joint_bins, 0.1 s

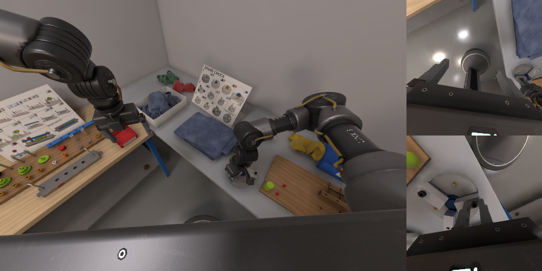R joints 77 24 -111 121 -73 -24 158, 364 -173 109, 0 0 -100, -45 89 0, 21. L joints 129 32 -127 128 -59 18 -167, 431 238 369, 0 0 -100, 22 -97 0, 110. Torso joints 923. Base. Camera 124 -4 760, 60 -3 -80, -6 -100 0

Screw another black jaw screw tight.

129 128 126 128 130 129 82 63 128 128 128 128 128 128 128 255 128 128 128 128
